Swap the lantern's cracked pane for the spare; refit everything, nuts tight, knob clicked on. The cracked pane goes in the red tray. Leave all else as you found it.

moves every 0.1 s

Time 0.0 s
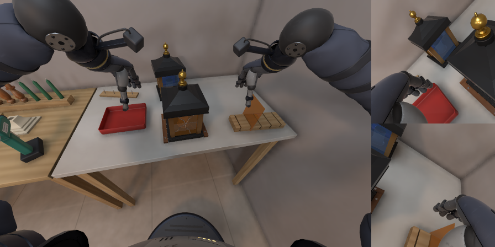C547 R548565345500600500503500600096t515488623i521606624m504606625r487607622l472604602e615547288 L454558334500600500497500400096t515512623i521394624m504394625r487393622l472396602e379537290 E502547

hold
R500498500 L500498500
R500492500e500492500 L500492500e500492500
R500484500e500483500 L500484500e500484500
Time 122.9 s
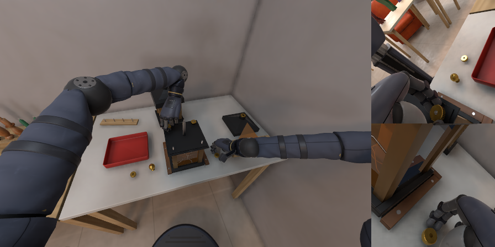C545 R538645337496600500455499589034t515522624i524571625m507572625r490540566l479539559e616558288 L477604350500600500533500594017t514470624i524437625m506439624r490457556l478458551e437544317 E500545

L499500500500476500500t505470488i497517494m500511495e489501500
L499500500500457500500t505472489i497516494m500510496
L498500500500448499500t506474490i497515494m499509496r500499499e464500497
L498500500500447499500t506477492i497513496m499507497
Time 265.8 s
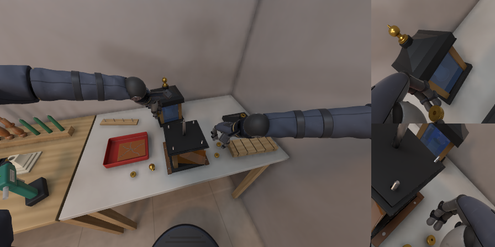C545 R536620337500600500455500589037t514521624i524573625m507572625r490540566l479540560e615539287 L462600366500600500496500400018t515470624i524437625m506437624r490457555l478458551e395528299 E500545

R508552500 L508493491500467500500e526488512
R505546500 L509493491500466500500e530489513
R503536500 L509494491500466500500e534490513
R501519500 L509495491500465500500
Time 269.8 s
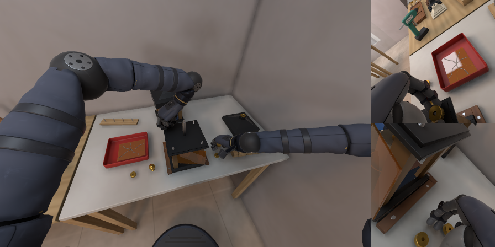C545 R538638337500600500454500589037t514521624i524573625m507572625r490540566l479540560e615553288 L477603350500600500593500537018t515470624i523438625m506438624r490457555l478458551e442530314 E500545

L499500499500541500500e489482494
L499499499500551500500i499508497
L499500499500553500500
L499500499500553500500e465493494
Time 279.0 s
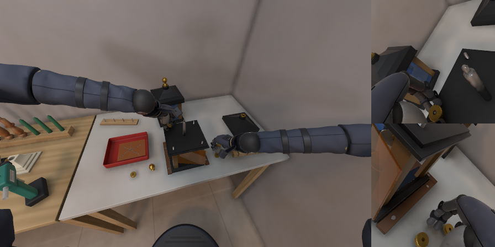C545 R538638337500600500454500589037t514521624i524573625m507572625r490540566l479540560e616553288 L477604350500600500460500408018t516470624i524437626m506437625r490457556l478458551e397526299 E500545

L500500500499534499500t498494498i499506498m501503499
L500500500499533499500t498496499i499504499m501502500
L500499500500532499500t499497499i499503499r500500501l501501501
L500499500500532499500m500502499r500501503l501501502e486536502
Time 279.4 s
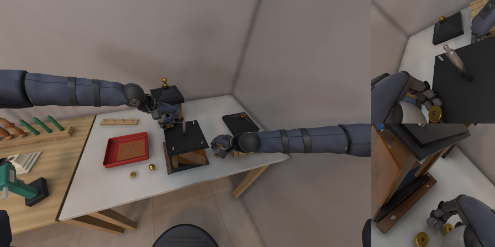C545 R538638337500600500454500589037t514521624i524573625m507572625r490540566l479540560e615552288 L477603350500600500421500438020t514471624i524437626m507436626r490457556l478458551e392530297 E500545

L500500500500534500500t500497499m500501499r500501503l501501503e489551506
L499500500500538500500t501497499i500501499r500501503l500501503e496555508
L499500500500542500500t501494499i500503499m500503499r500501502
L500500500500547500500t501490498i499506499m500505498
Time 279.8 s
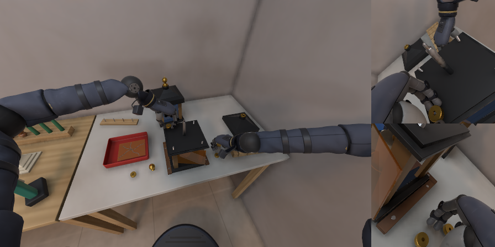C545 R538638337500600500454500589037t514521624i524573625m507572625r490540566l479540560e616552288 L477603350500600500401500488020t515471624i524436625m507436625r490459560l478460554e391550301 E500545

L500500500500551500500t501485496i498510498m499509497r500499499l500499499
L500500500500553500500t501481494i498511497m499510496r500499498l501499498
L500500500501553500500t501485496i499509497m500507497r500499497e545505523
L500500500501553500500t500490497i499506498m500505498l500499498e548496521
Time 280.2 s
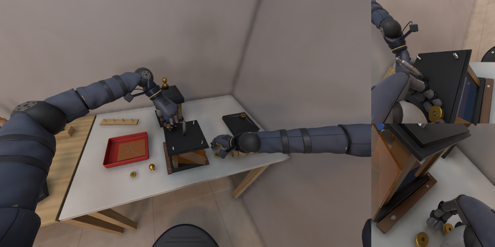C545 R538638337500600500455500589037t514521624i524573625m507572625r490540566l479540560e616553288 L477604350501600500419501559018t515470624i524438626m506437625r490458558l479459553e407556310 E500545

L500500499500553500500t500493498i499505498m500503499r500499498
L500500499500553501500t500495499i499503499m500502499e551493514
L500500500501553501500t500495499e547487510
L500499500502553501500t500493499r500501501l501501501e542481507
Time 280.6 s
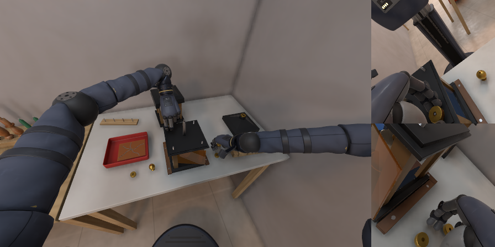C545 R538638337500600500454500589037t514521624i524573625m507572625r490540566l479540560e615552288 L477604350502600499484501599019t516472624i523438625m506437625r490457557l478458552e427553316 E500545

L500499500501551501500t500494499e537475503
L500500500501534502500t499498500i500501500m500501500r499500500l500500501
L500500500501514502500t499501500i500499500m500499500r500499499l500499499
Lt499502500i500498500m500498500
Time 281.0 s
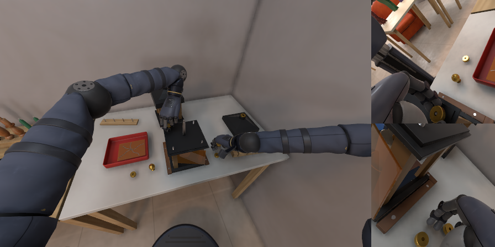C545 R538638337500600500454500589037t514521624i524573625m507572625r490540566l479540560e615553289 L477603350501600499533500594021t517473625i524437626m506437625r490458557l478459552e436547317 E500545

Lt499503500i500497500m500496500l500500499
Lt499504500i500496500m500495500
Lt499503500i500495500m500495501r500502503l500500502
Lt499501500r500503504l500501503
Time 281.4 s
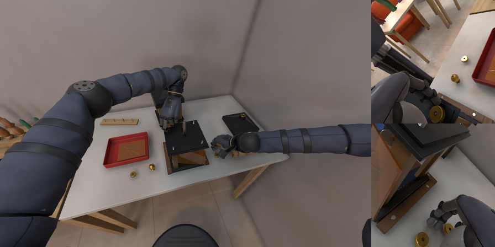C545 R538638337500600500454500589037t514521624i524573625m507572625r490540566l479540560e615553289 L477604350500600500533500594029t515477625i524432626m506432625r491458557l478458552e436547317 E500545

L499500500m500498500r500502507
Ll501502505
L499500500500498500500r500500504l500501503
L500500500500481500500l500500503e491501499
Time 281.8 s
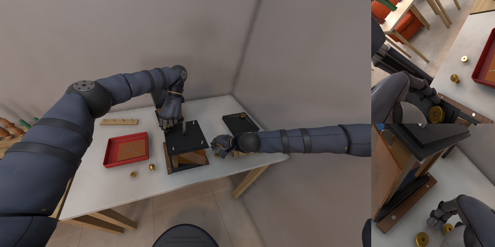C545 R538638337500600500454500589037t514521624i524573625m507572625r490540566l479540560e616553289 L477604350500600500533500594031t515477625i524430626m506430625r491460564l478460556e436547317 E500545

L500500500500460500500r500500502l500500502
L499500500500449500500l501501502e467502497
L498501500500447499500
L499500500500447499500e452498489
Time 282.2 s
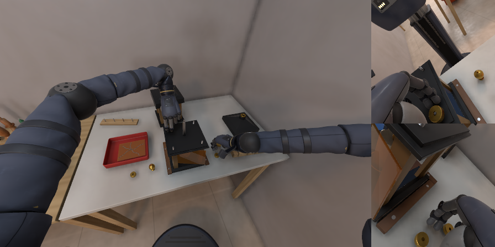C545 R538638337500600500454500589037t514521624i524573625m507572625r490540566l479540560e616553288 L477604350500600500468499595031t515477625i524430626m506430625r491460566l479461559e424547315 E500545

L500499499500446499500
L500499499500446500500e449494481
L499499500500447499500e452490478
L499499500500447499500
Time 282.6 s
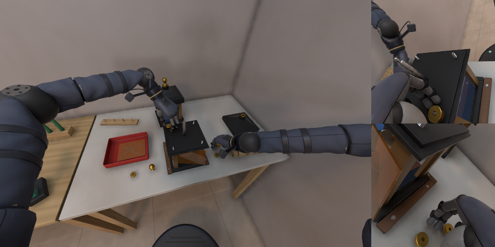C545 R538638337500600500454500589037t514521624i524573625m507572625r490540566l479540560e616553289 L477604350499600500410499545031t515477625i524430626m506430625r491460566l479461559e404545308 E500545

L500500499500447499500e465479476
L501500499500451499500
L501499499501456499500e488464482
L500499499501462499500
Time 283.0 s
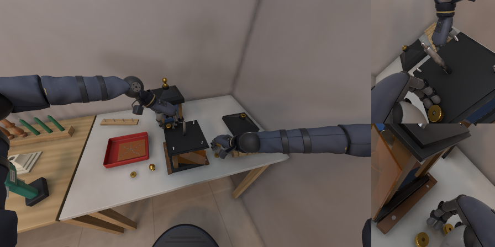C545 R538638337500600500454500589037t514521624i524573625m507572625r490540566l479540560e616553289 L477604350500600500403499475031t515477625i524430626m506430625r491460566l479461559e394534300 E500545

L500499500500470499500
L501500500500476500500e519460494
L501500500500479500500
L500499500500479500500
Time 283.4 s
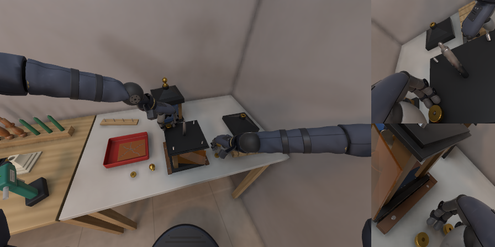C545 R538638337500600500454500589037t514521624i524573625m507572625r490540566l479540560e616553289 L477604350500600500420500440031t515477625i524430626m506430625r491460566l479461559e400517296 E500545

L500499499500479500500e538459493
L500499499500480501500e527475495
L500500499499480500500e508495500
L499501501500480500500e494508504
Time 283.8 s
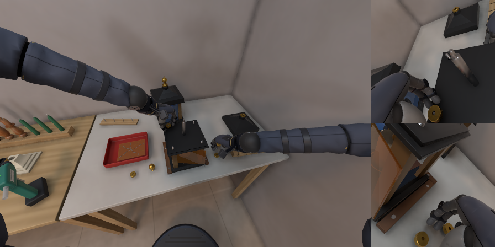C545 R538638337500600500454500589037t514521624i524573625m507572625r490540566l479540560e615552289 L477603350500600500438500422031t515477625i524430626m506430625r491460566l479461559e410506295 E500545

L499500501500480500500e490514506
L500500501500480500500e490517507
L501500500500471500500e493523512
L501500500500458500500e502528519
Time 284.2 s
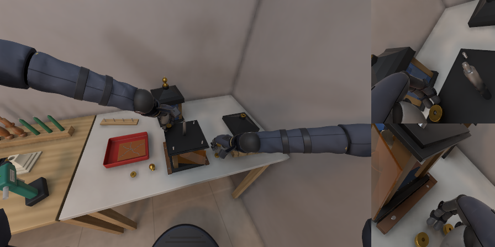C545 R538638337500600500454500589037t514521624i524573625m507572625r490540566l479540560e616552289 L477604350500600499471500404031t515477625i524430626m506430625r491460566l479461559e407514298 E500545

L500500500500450500500
L500500500500447500500
L501500500500447501500
L502500500500447501500
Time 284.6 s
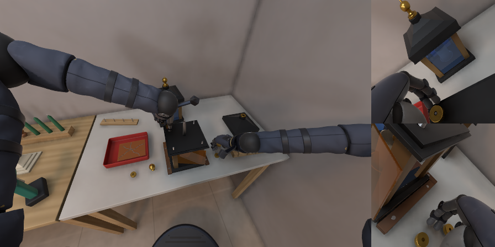C545 R538638337500600500455500589037t514521624i524573625m507572625r490540566l479540560e615553289 L477604350501600500545500410031t515477625i524430626m506430625r491460566l479461559e419519306 E500545

L501500499499447501500e538516516
L500501499499447500500
L499501500499447500500
L500501500499447500500t500496499i500502500m500501500e531513508
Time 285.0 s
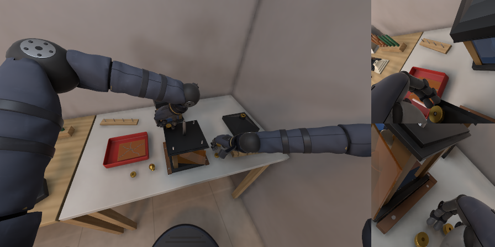C545 R538638337500600500454500589037t514521624i524573625m507572625r490540566l479540560e616553289 L477604350501600500595499468031t515477625i524430626m506430625r491460566l479461559e433526312 E500545

L501500499499447500500t500493499i500506500m500505500
L501500499500448500500e521516506
L500500500500463500500t500496500m500505500
L499500500500484500500t501493499i500503499m500502499r499500499
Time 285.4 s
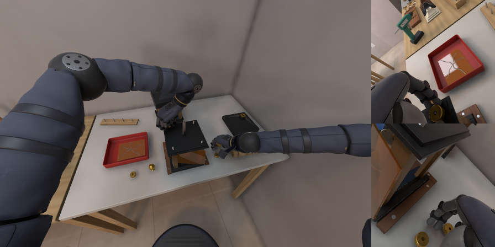C545 R538638337500600500454500589037t514521624i524573625m507572625r490540566l479540560e615553289 L477604350500600500595499532022t514472624i524435626m506435625r491460566l479461559e441531314 E500545

Lt503477492i498511496m499509496r499500497l500499498
Lt504469487i498515494m499513494r500500497l501500497
Lm500511495r500500497l501500497
L499499500500516500500t504471488i498515495m500511496r500500497l501499498
